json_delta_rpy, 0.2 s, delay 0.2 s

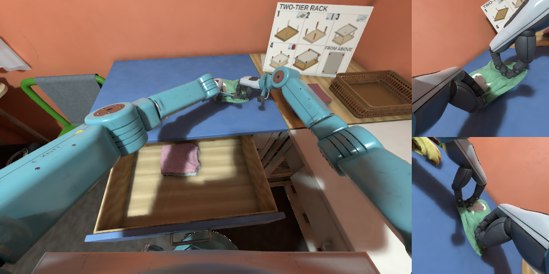R 727 -161 798, 18 13 -97, 77 60 23, 0, tips 15 47 120, 19 54 124, 4 53 123. L 720 -68 798, 21 -23 -95, -97 6 -23, 1, tips 14 -42 122, 17 -58 124, 5 -58 123. Base. Head 0 55. Camera 180 0 1255, 58 0 -82, 0 -100 0

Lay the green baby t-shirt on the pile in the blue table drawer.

{"right": {"position": {"x": -0.2, "y": 0.8, "z": 7.4}, "thumb": {"thumb_x": 0.6, "thumb_y": 1.2, "thumb_z": -0.7}, "index": {"index_x": -0.3, "index_y": -1.6, "index_z": -0.2}, "middle": {"middle_x": -0.1, "middle_y": -1.3, "middle_z": -0.5}}, "left": {"position": {"x": 0.2, "y": 0.9, "z": 7.7}, "grip": 0.00, "thumb": {"thumb_x": -1.1, "thumb_y": 4.2, "thumb_z": 4.4}, "index": {"index_x": 0.2, "index_y": -4.1, "index_z": 3.0}, "middle": {"middle_x": -0.2, "middle_y": -1.8, "middle_z": 1.5}}}
